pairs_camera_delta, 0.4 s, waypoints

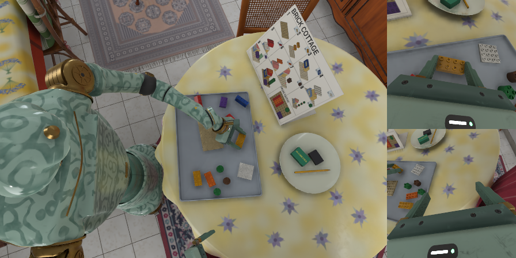R 86 421 794, 70 -13 70, 40 89 -23, 110. L 210 50 1026, 72 45 52, -38 89 -24, 62. Base. Camera 1039, 1 -25 -97

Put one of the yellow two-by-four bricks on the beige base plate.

R: position x=+0 y=+0 z=+0 | L: position x=-42 y=-32 z=-27 rotation rx=+0.0 ry=-2.9 rz=-11.1 grip=-10 | base forward=+0 left=+0 turn_left=+0.0
